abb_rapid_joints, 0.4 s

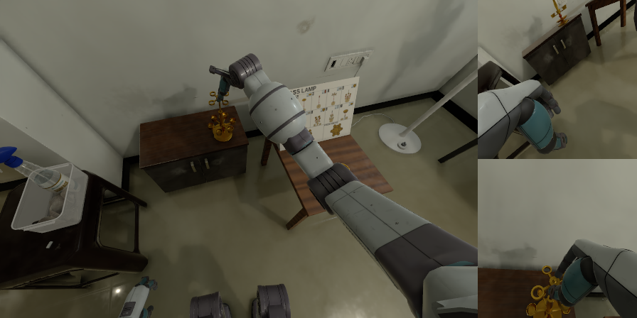R joints 74 13 -31 86 20 -69 48, 916 -8 683, 9 38 -92, 99 -15 4, 8, tips 24 38 153, 24 78 155, 9 55 78. L joints -22 15 9 116 21 -23 -4, 200 339 336, -1 0 -100, -100 0 1, 45, tips 21 -25 153, 30 -91 154, 6 -91 154. Torso joints 280. Base. Head -7 58. Camera 246 -8 1214, 52 -6 -85, -12 -99 0
T_ROB_R: MoveAbsJ [74.0,13.0,-31.2,86.0,19.9,-68.9,47.8], vmax, fine, tool0;
T_ROB_R: g_MoveTo 8.5;
T_ROB_R: Set_thumb [24.2,37.7,153.0];
T_ROB_R: Set_index [23.6,77.9,155.0];
T_ROB_R: Set_middle [8.9,55.3,78.4];
T_ROB_L: MoveAbsJ [-22.1,14.5,9.2,116.1,21.0,-22.8,-4.3], vmax, fine, tool0;
T_ROB_L: g_MoveTo 45.5;
T_ROB_L: Set_thumb [21.3,-25.0,152.7];
T_ROB_L: Set_index [29.8,-90.7,154.5];
T_ROB_L: Set_middle [5.8,-91.2,154.2];
Set_torso [280.3];
Set_base [0.0,0.0,0.0];
Set_head [-7.0,58.1];

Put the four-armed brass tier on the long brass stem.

T_ROB_R: MoveAbsJ [71.5,12.8,-32.4,82.0,18.8,-62.4,47.6], vmax, fine, tool0;
T_ROB_R: g_MoveTo 0.0;
T_ROB_R: Set_thumb [25.7,48.8,150.0];
T_ROB_R: Set_index [25.4,66.4,151.8];
T_ROB_R: Set_middle [8.8,55.3,78.4];
T_ROB_L: g_MoveTo 45.6;
T_ROB_L: Set_thumb [21.4,-24.8,152.8];
Set_head [-6.8,58.1];
